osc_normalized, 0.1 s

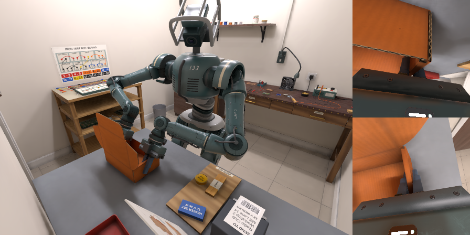R 493 -116 35, 58 3 -82, 5 -100 0, 9. L 477 93 33, 58 3 -81, -6 100 0, 9. Base. Camera 788 576 551, -65 -62 -44, -69 73 0

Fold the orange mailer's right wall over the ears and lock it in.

[0.000, 0.000, 0.000, 0.000, 0.000, 0.000, 1.00, 0.000, 0.000, 0.000, 0.000, 0.000, 0.000, 1.00, 0.000, 0.000, 0.000]
